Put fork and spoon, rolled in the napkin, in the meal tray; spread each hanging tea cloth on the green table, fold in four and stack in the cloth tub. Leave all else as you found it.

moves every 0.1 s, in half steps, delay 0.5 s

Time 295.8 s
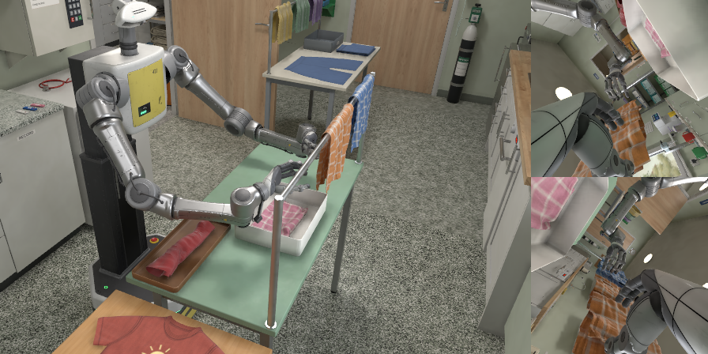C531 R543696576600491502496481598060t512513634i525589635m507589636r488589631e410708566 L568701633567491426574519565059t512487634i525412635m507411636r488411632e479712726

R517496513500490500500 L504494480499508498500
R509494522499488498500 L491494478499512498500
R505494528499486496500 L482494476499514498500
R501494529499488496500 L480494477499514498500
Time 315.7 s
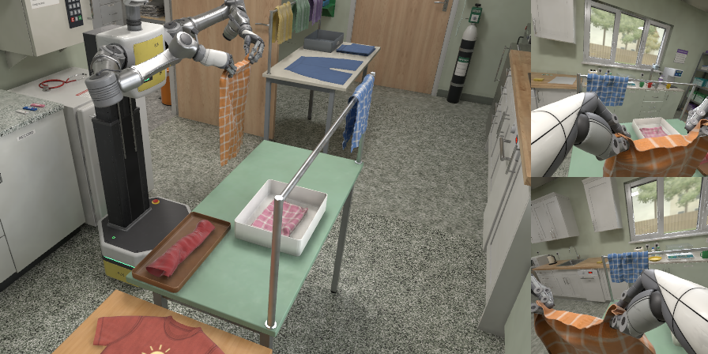C531 R472649702537570561590488459000t517543635i526555636m505552636r488551632e369642621 L490649744482570431408512537000t517456635i526446636m506448636r489449632e466619878

R510562497502512518500t503529487 L509562495511488515500t503471487
R516560493503514522500t503529487 L516560493514486517500t503471487
R522558491503516522500t503529487 L522560491516484516500t503471487
R528558489501516523500t503529487 L527558487516484518500t503471487e528506455
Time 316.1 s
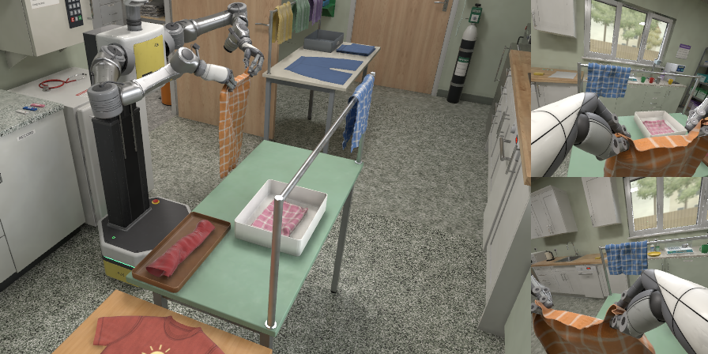C531 R472663702536571560590490457000t517543635i526555636m505552636r488551632e369652621 L490663744482571432407510536000t517456635i526446636m506448636r489449632e469628877

R531554486501516523500t503529487 L533554485516484518500t503471487e528502449
R533548485502514520500t503529487 L533548485513486515500t503471487e524504452
R531542486502514518500t503529487 L529542486513488513500t503471487
R524530490501510515500t503529487 L524530490509490510500t503471487
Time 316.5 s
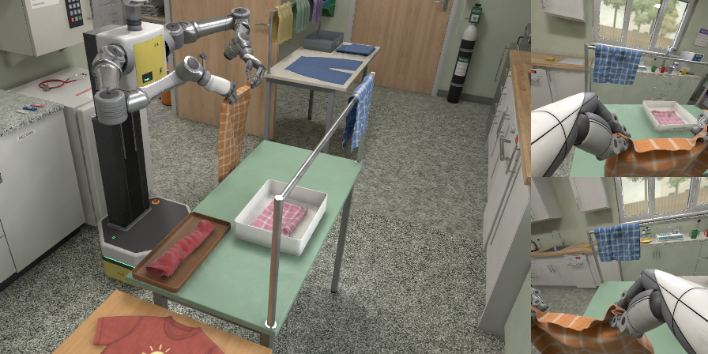C531 R476677701532574559586504449000t517543635i526555636m505552636r488551632e374657623 L494677743480575436404497527000t517456635i526446636m506448636r489449632e474633871

R516520493499508511500t503529487e521498508 L516520493506492506500t503471487
R507510496t503529487e515496506 L508510498503494503500t503471487
Rt503529487 L502502499503498501500t503471487
Rt503529487 Lt503471487
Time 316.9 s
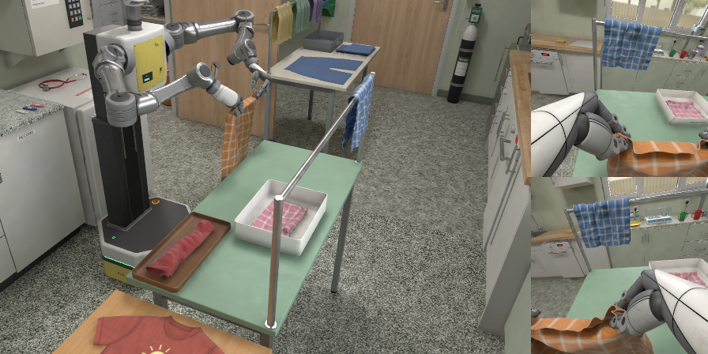C531 R483688698526578557579517441000t517543635i526555636m505552636r488551632e382659626 L501688740476578442403483516000t517456635i526446636m506448636r489449632e479633862

Rt503529487 Lt503471487
Rt503529487 Lt503471487
Rt503529487 Lt503471487
Rt503529487 Lt503471487
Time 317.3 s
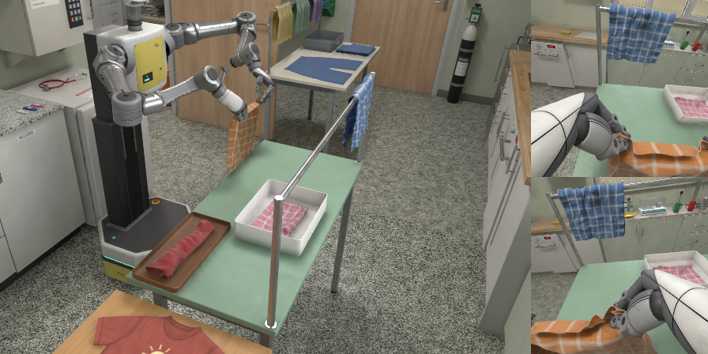C531 R485691697524579556576521438000t517543635i526555636m505552636r488551632e384659627 L503691739476579443403479512000t517456635i526446636m506448636r489449632e480634859

R500498500t503529487 L499498503t503471487
Rt503529487 Lt503471487
Rt503529487 Lt503471487
Rt503529487 Lt503471487
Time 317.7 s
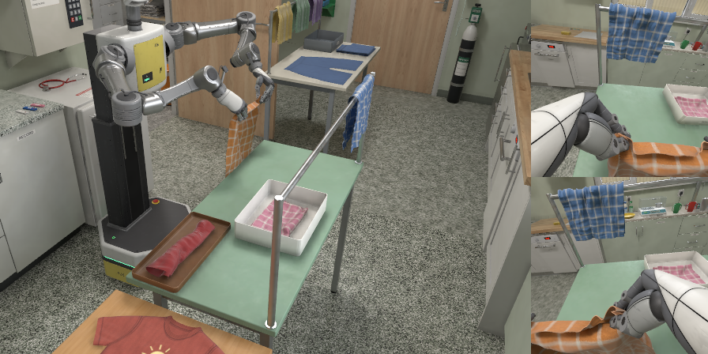C531 R485691697524579556576521438000t517543635i526555636m505552636r488551632e384659627 L503691739476579444403479512000t517456635i526446636m506448636r489449632e480634859

Rt503529487 Lt503471487
Rt503529487 Lt503471487
Rt503529487 Lt503471487 B502500500
Rt503529487 Lt503471487 B508500500
